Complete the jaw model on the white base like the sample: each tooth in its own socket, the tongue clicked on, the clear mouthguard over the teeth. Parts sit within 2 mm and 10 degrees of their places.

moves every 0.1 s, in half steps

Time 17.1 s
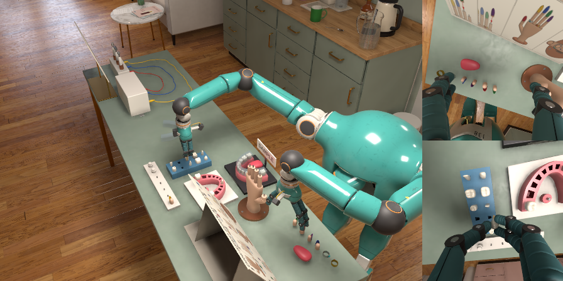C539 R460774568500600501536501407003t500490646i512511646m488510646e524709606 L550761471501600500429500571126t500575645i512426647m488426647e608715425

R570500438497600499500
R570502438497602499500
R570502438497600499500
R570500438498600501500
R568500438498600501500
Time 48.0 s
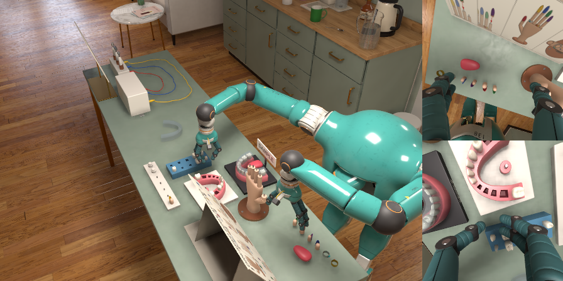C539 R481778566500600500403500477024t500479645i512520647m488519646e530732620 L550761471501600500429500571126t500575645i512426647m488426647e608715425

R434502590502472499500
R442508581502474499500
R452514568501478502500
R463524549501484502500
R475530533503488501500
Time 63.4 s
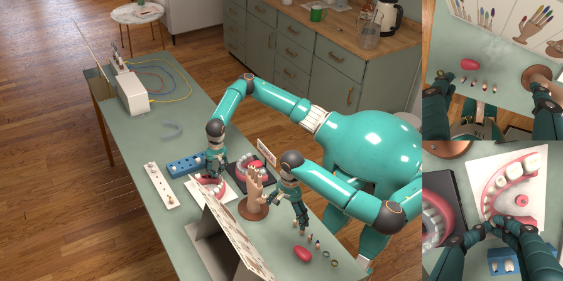C539 R491786549500600500406500465000t500491645i512508646m488505646e527720614 L550761471501600500429500571126t500575645i512426647m488426647e608715425

hold
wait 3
Rt500502499i500498499
R500500500499500498500t500501500i500499500
Rt500499500i500502500m500502500
R500496500500502500500t500497500i500503500m500503500
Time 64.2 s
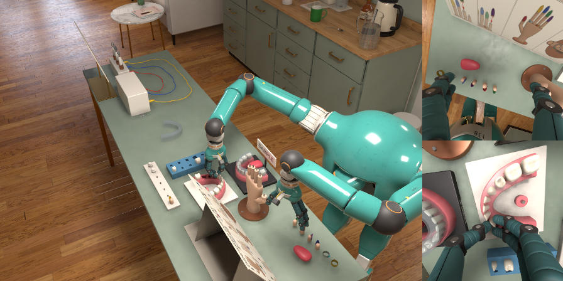C539 R491786549500600500406500465000t500490646i512508647m488506646e527720614 L550761471501600500429500571126t500575645i512426647m488426647e608715425

R499482503500506500500t500496500i500504500m500505500
R498468507500518500500t500500499i500501500m500501500
R492468521500548500500t500496500i500505500m500506501
R486478536500578500500t500496500m500506501
R484488543500594500500m500506501
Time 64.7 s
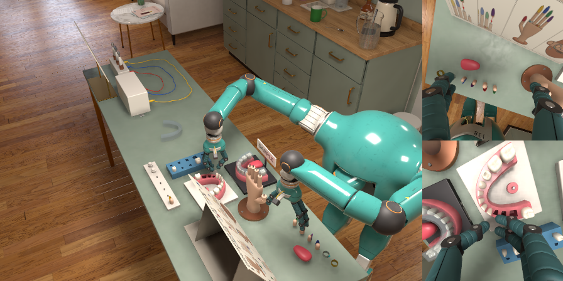C539 R490780554500600500400500498011t500485645i512514646m488512646e528723617 L550761471501600500429500571126t500575645i512426647m488426647e608715425

R483492545500602500500
R482496548500606500500e518514524
R482500548500606500500m500501500
R484502547500606500500
R484502547500608500500
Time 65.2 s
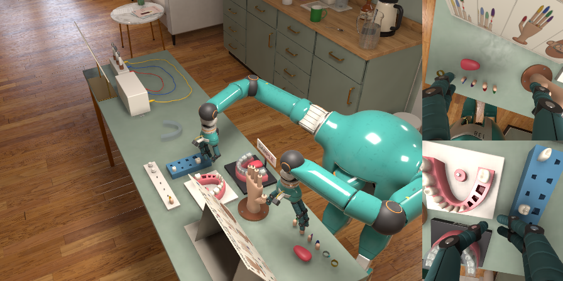C539 R485778565500600499434501575015t500483645i512515646m488515647e533728623 L550761471501600500429500571126t500575645i512426647m488426647e608715425

R482504548502608499500
R481506546502604499500
R484510541500596500500e515504514
R486514536500586500500
R491518530500568500500
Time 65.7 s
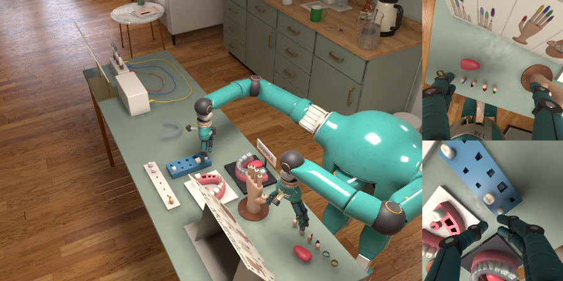C539 R481780577500600499522501597015t500483645i512515646m488516647e536730626 L550762471501600500429500571126t500575645i512426647m488426647e608715425

R493524523500552500500
R494526513502530499500
R497520503503512501500
R500512500501502502500
hold
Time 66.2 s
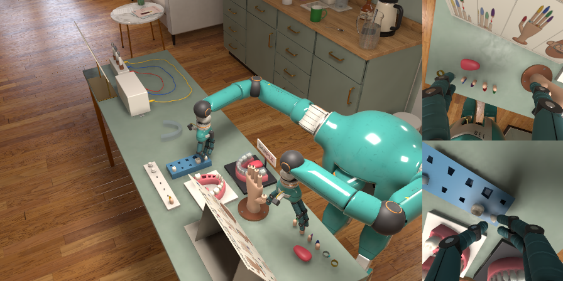C539 R480786582500600500553500585015t500483645i512515646m488516647e537732627 L550761471501600500429500571126t500575645i512426647m488426647e608715425

hold
hold
hold
R498514501
R496528501t500504500i500496500m500496500
R498530501t500505500i500495500m500495500
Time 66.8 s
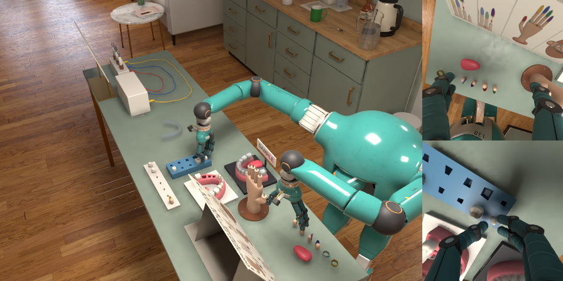C539 R479789582500600500553500585014t500484645i512515646m488515647e537732627 L550761471501600500429500571126t500575645i512426647m488426647e608715425

R500524500t500505500m500495500
R500514500t500505500i500495500m500495500
Rt500500501i500495500m500499500
Rt500499500i500495500
Ri500494499
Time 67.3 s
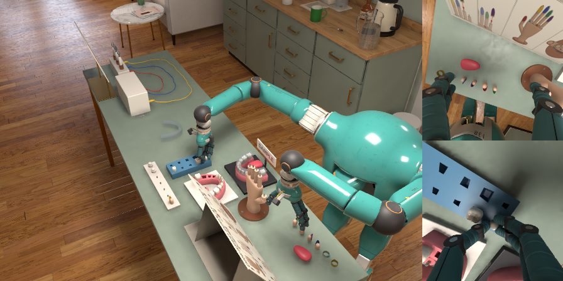C539 R479792582500600500553500585006t500487646i512509647m488511647e537733627 L550761471501600500429500571126t500575645i512426647m488426647e608715425

Rt500506498i500498499m500496499
Rt500507498
hold
Rt500505498
Ri500497498
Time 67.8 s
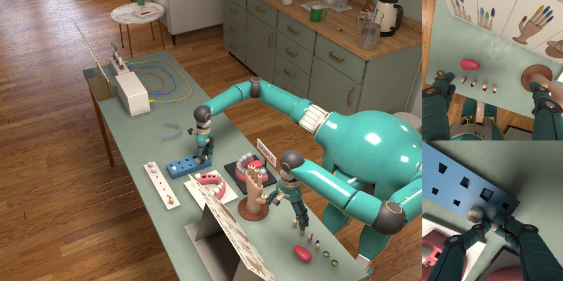C539 R479792582500600500553500585004t500489646i512509647m488511647e537733627 L550761471501600500429500571126t500575645i512426647m488426647e608715425

hold
R500498500
R500480500
R501456497500498500500i500499500m500495498
R503428489500490500500
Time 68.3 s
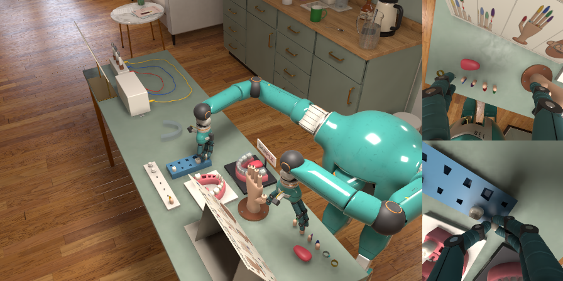C539 R479788582500600500552500585004t500489646i512508646m488511647e537732627 L550761471501600500429500571126t500575645i512426647m488426647e608715425

R508414472500478500500
R518432438500452500500
R527462405502426499500e470460465
R530486398502420499500e468452458
R527498407500428500500
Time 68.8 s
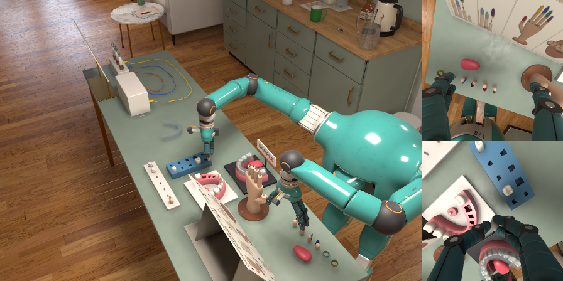C539 R484773563500600500506500600004t500489646i512509647m488511647e531724620 L550761471501600500429500571126t500575645i512426647m488426647e608715425

R523506428499442498500
R516506445499454498500i500498499
R511508461498470501500
R505510477498484501500
R504508492t500504499i500499500
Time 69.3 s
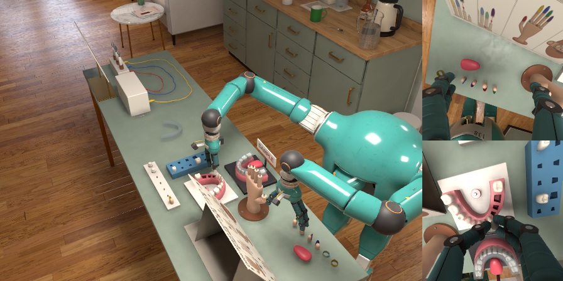C539 R488775550500600500469500595004t500489646i512508646m488511647e527718613 L550761471501600500429500571126t500575645i512426647m488426647e608715425

R502504499500498500500
R500500500
hold
hold
hold
R499502503
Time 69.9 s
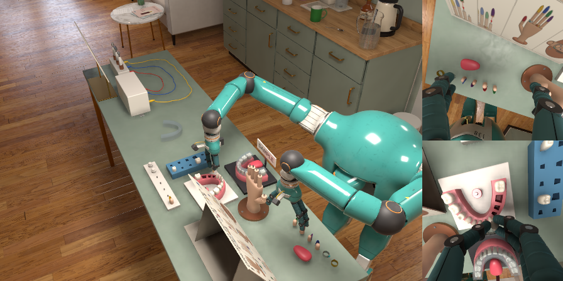C539 R488776549500600500468500595004t500489646i512509647m488511647e527717613 L550761471501600500429500571126t500575645i512426647m488426647e608715425

R497506505
R498508507
R498508507
R497508505
R499510504
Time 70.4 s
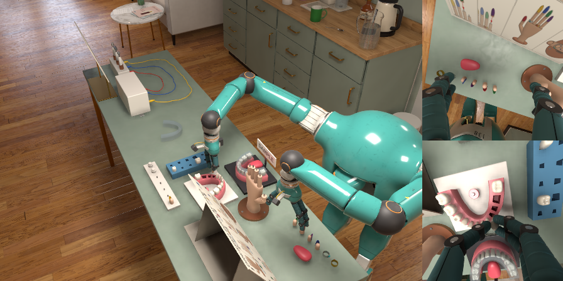C539 R488778551500600500468500595004t500489646i512509647m488511647e527718613 L550761471501600500429500571126t500575645i512426647m488426647e608715425

R499510504
R499510503
R500512500
R500512500
R500510500
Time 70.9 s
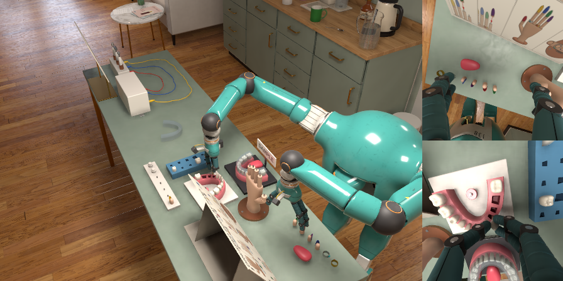C539 R488781551500600500468500595004t500489646i512509647m488511647e527719614 L550761471501600500429500571126t500575645i512426647m488426647e608715425

R500510500
R500512500
R500512500
R500510500
R501498502
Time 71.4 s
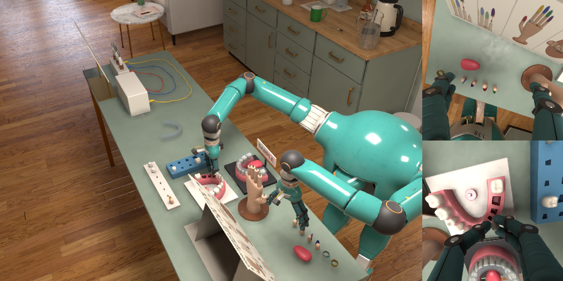C539 R488783551500600500468500595003t500489646i512509647m488510647e527719614 L551761471501600500429500571126t500575645i512426647m488426647e608715425

hold
R500498500
hold
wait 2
R500498500
R499494498
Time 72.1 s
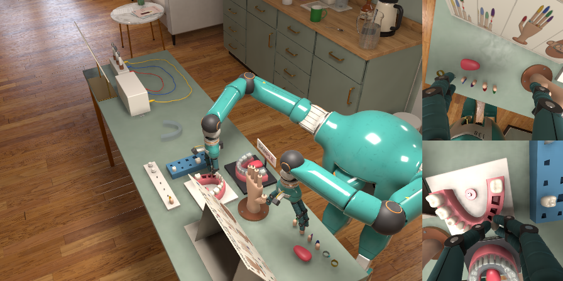C539 R488782551500600500468500595004t500489646i512509647m488510647e527719614 L550761471501600500429500571126t500575645i512426647m488426647e608715425

R497492497499500498500
R496496493
R495500491
R496504493
R499508496
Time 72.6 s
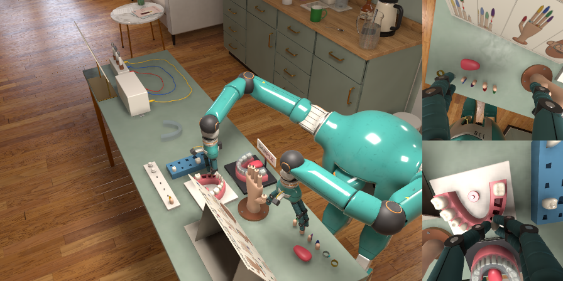C539 R487782550501600500468500595004t500489646i512509647m488510647e526717612 L550761471501600500429500571126t500575645i512426647m488426647e608715425

R499510498
R500512500
R500512500
R500500500
hold
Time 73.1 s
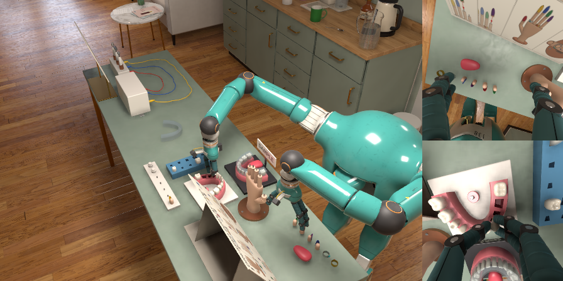C539 R487783549501600500468500595003t500489646i512509647m488510647e526717611 L550761471501600500429500571126t500575645i512426647m488426647e608715425

hold
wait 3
R500498500
R500494500501500502500
R502492499
R504498499
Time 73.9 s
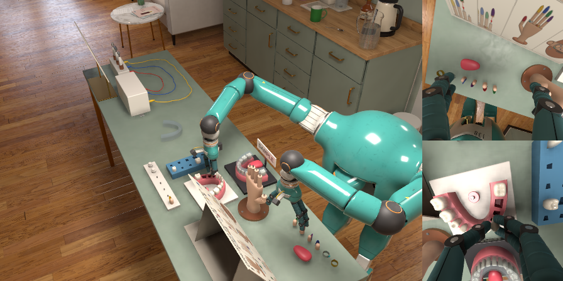C539 R487782549500600500468500595003t500489646i512509647m488510647e526717612 L550761471501600500429500571126t500575645i512426647m488426647e608715425

R503506497
R501512497
R500512500
R501512502t500505498i500498499
R500500500i500497499
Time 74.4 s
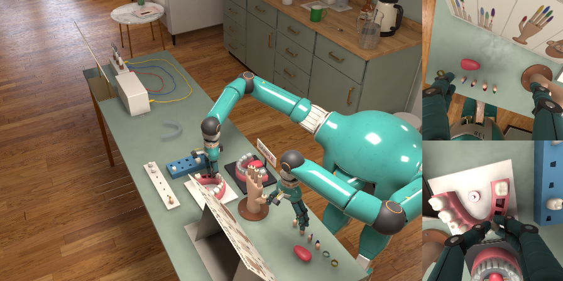C539 R487784549500600500468500595003t500489646i512509647m488510647e526717612 L551761471501600500429500571126t500575645i512426647m488426647e608715425

hold
hold
hold
hold
hold
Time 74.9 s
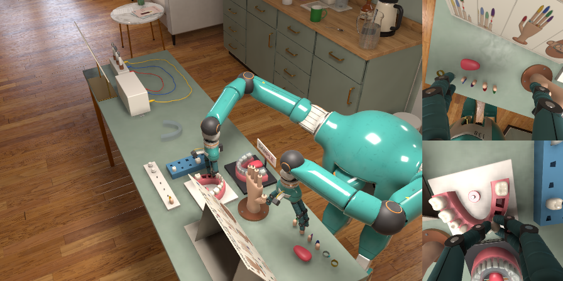C539 R487784549500600500468500595002t500490646i512509647m488509647e526717611 L550761471501600500429500571126t500575645i512426647m488426647e608715425

R500498500
R501494502
R503494503
R506498505
R507504502
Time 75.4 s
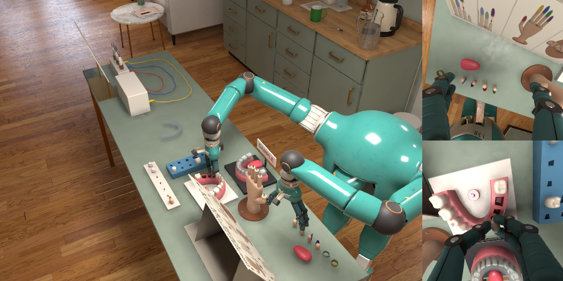C539 R488783550500600500468500595002t500490646i512509647m488510647e527718612 L550761471501600500429500571126t500575645i512426647m488426647e608715425

R504508501
R503510501
R500510500
R500510500
R500510500
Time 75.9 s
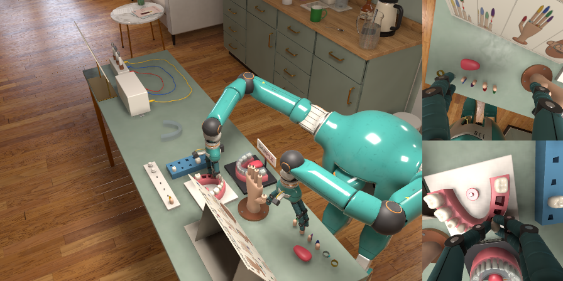C539 R488785550500600500468500595002t500490646i512509647m488510647e527718613 L550761471501600500429500571126t500575645i512426647m488426647e608715425

R500510500
R500510500
R500510500
R500510500
R500506500
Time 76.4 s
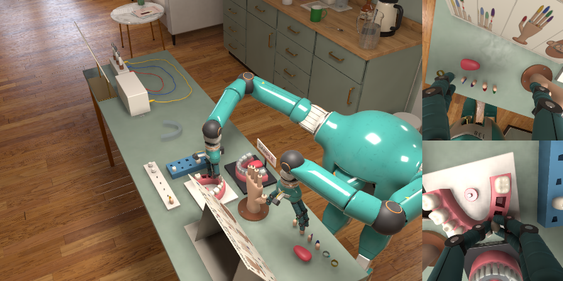C539 R488788550500600500468500595002t500490646i512509647m488510647e526718612 L550761471501600500429500571126t500575645i512426647m488426647e608715425

R500504500
hold
hold
Rt500503499m500497499
Rt500501499i500499499m500499499
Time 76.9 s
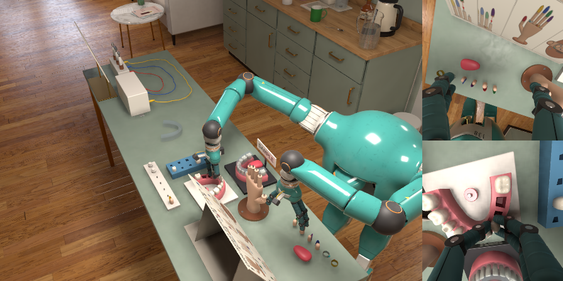C539 R488788550500600500468500595002t500490646i512509647m488510647e526718612 L550761471501600500429500571126t500575645i512426647m488426647e608715425

Rt500499500i500501500m500501500
Rt500498500i500502500m500502500
Rt500497500i500503500m500503500
Rt500496500i500504500m500504500
Rt500496500i500504500m500504500
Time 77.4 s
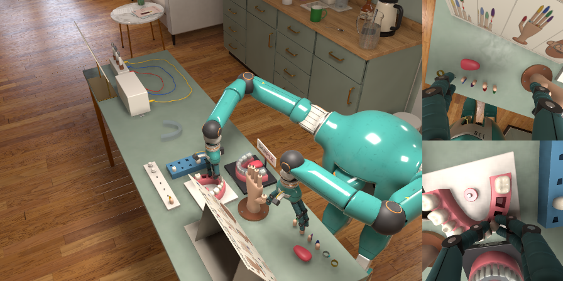C539 R488788550500600500468500595010t500486646i512513647m488513647e526718612 L550761471501600500429500571126t500575645i512426647m488426647e608715425

Ri500504500m500502500
Ri500502500
hold
R500498500
R500482500
R498464501500498500500t500498500i500502500m500502500
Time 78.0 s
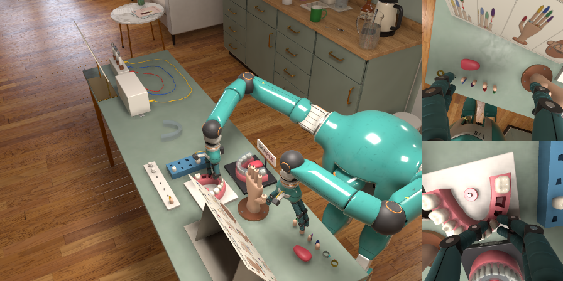C539 R488787550500600500468500595014t500484646i512515647m488515647e526718612 L550761471501600500429500571126t500575645i512426647m488426647e608715425

R475456508500478500500t500497500m500503500
R445456520500452500500
R423468529500432500500
R412486532500420500500
R408498534500416500500
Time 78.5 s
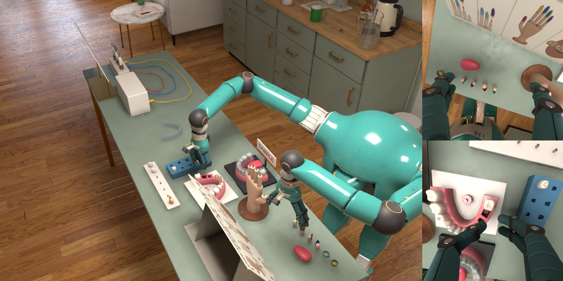C539 R473778555500600499429501571019t500481646i512517647m488517647e525715609 L550761471501600500429500571126t500575645i512426647m488426647e608715425

R410500533500418500500
R414500532501420502500
R417506531501424502500
R425514528501432502500
R440524521501446502500
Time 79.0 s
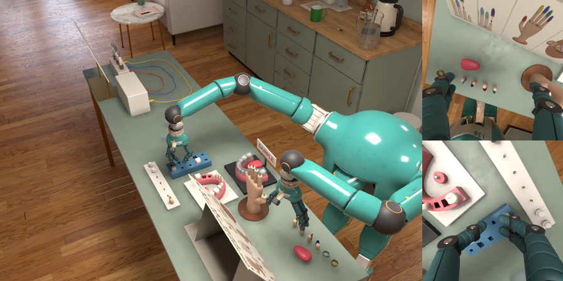C539 R451780564501600500400501508019t500481646i512517647m488518647e519707590 L550761471501600500429500571126t500575645i512426647m488426647e608715425

R458530513501462502500
R479528507500480500500
R492520502
R498510501
R500502500499500503500
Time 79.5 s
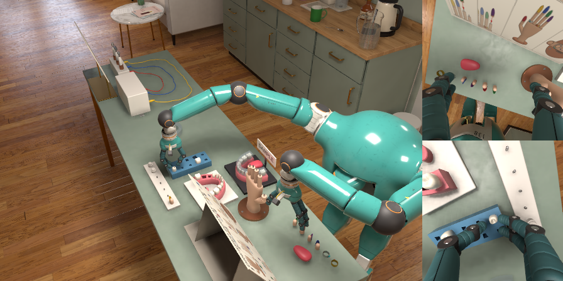C539 R445786566501600500400501490019t500481646i512517647m488518647e516710582 L550761471501600500429500571126t500575645i512426647m488426647e608715425

hold
hold
hold
R500516500
R500530500t500505500i500495500m500496500
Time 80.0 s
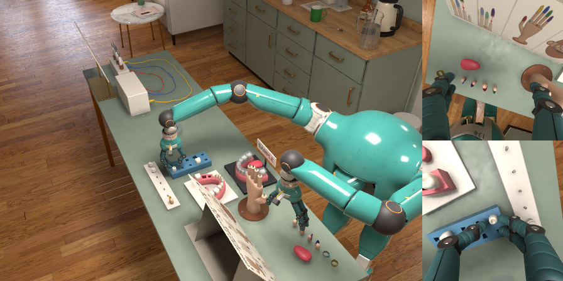C539 R445786566500600499400500490019t500481646i512517647m488518647e516711583 L550761471501600500429500571126t500575645i512426647m488426647e608715425

R499532498t500506500i500494500m500495500
R499522498t500506500i500494500m500495500
R500512500t500506500i500494500m500495500
Rt500501500i500494500m500499500
Rt500503499i500498499m500498499
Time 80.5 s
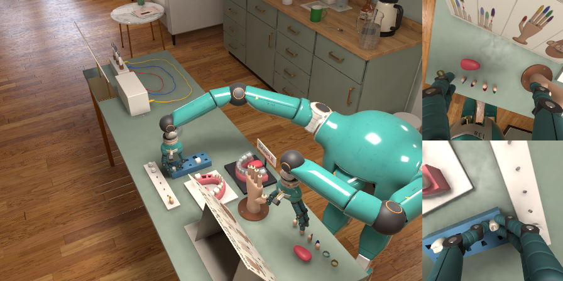C539 R445792566500600500400500490009t500486646i512511647m488513647e515712582 L551761471501600500429500571126t500575645i512426647m488426647e608715425

Rt500506497i500497498m500496498
hold
hold
hold
R500482500
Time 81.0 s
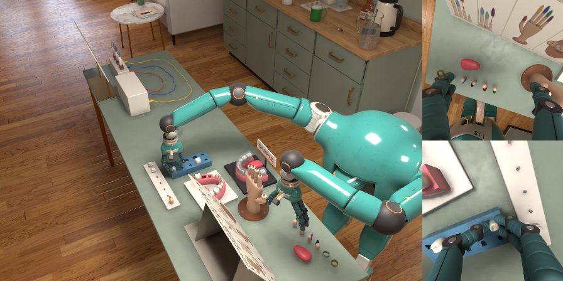C539 R445792566500600500400500490008t500487646i512510647m488513646e516712582 L551761471501600500429500571126t500575645i512426647m488426647e608715425

R502460499
R510434497500494500500
R522420495502482499500
R550434484502458499500
R578462473500436500500
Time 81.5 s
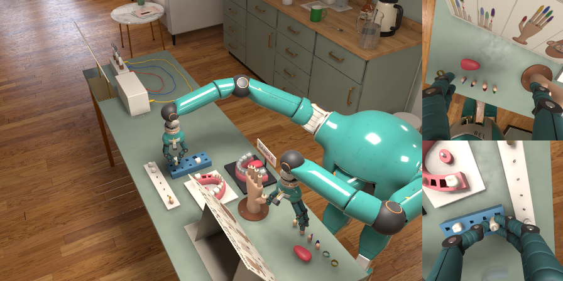C539 R451776564500600500403500475008t500487646i512511647m488513646e520706591 L550761471501600500429500571126t500575645i512426647m488426647e608715425

R594482466500424500500
R599494462500418500500
R592500465501422497500
R581502470501432497500e513526534
R567504474501446497500
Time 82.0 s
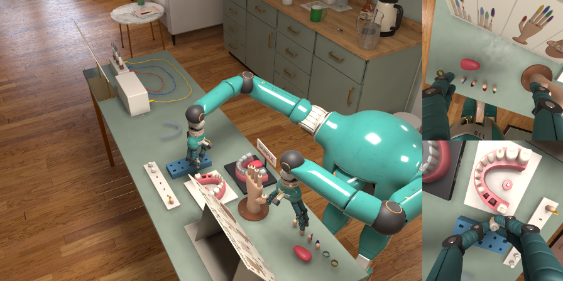C539 R473774555499600500437499422008t500487646i512511647m488513646e525715610 L550761471501600500429500571126t500575645i512426647m488426647e608715425

R553508481501458497500
R536510487499470498500
R520510491499482498500
R510508497
R504502499499498498500
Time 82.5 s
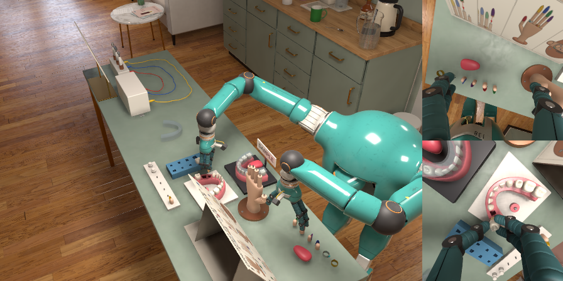C539 R483776551500600500463500407008t500487646i512511647m488513646e526717612 L550761471501600500429500571126t500575645i512426647m488426647e608715425

hold
hold
hold
R500502500
R500506500
R503510501
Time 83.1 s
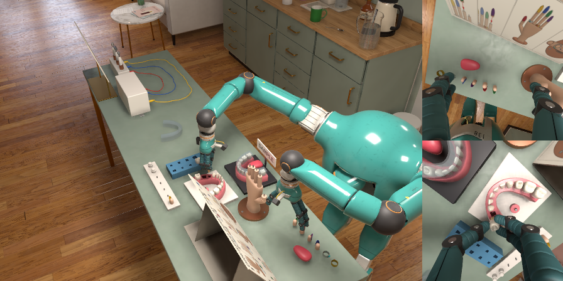C539 R484776551500600500464500407008t500487646i512511647m488513646e526718612 L550761471501600500429500571126t500575645i512426647m488426647e608715425

R503512501
R503512501
R500510500
R500510500
R500510500
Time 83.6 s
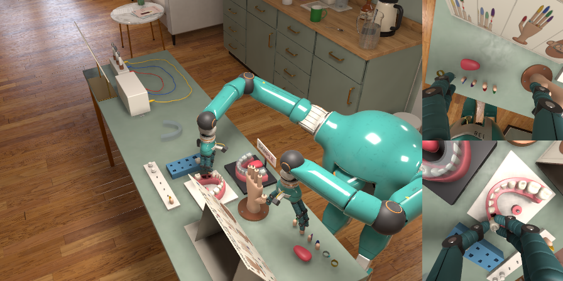C539 R484779551500600500464500407008t500487646i512511647m488513646e526718612 L550761471501600500429500571126t500575645i512426647m488426647e608715425

R502510499
R500510500
R500512500
R500512500
R500510500
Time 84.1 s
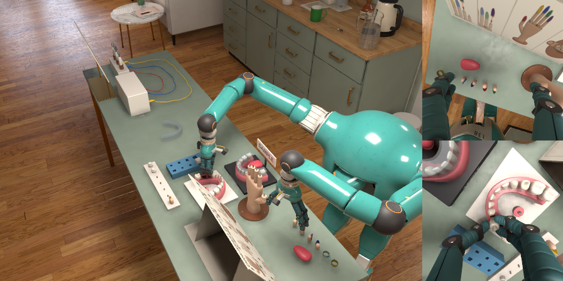C539 R484782551500600500464500407008t500487646i512511647m488513646e526718612 L550761471501600500429500571126t500575645i512426647m488426647e608715425

R500510500
R500510500
R500510500
R500510500
R500510500
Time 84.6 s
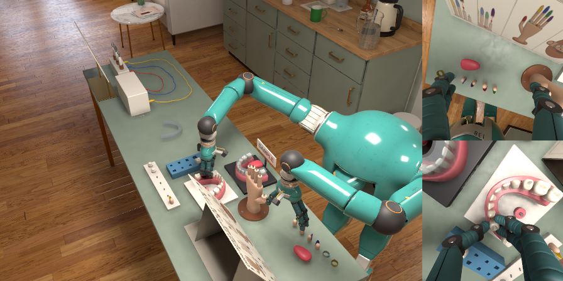C539 R484785551500600500464500407008t500487646i512511647m488513646e526718612 L550761471501600500429500571126t500575645i512426647m488426647e608715425

R500510500
R500510500
R499508498
hold
hold
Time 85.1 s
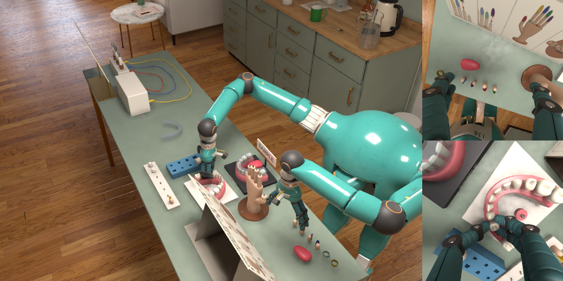C539 R484787551500600500464500407008t500487646i512511647m488513646e526717611 L550761471501600500429500571126t500575645i512426647m488426647e608715425

hold
Rt500502499m500498499
Rt500501500i500499500m500499500
Rt500499500i500501500m500501500
Rt500498500i500503500m500503500
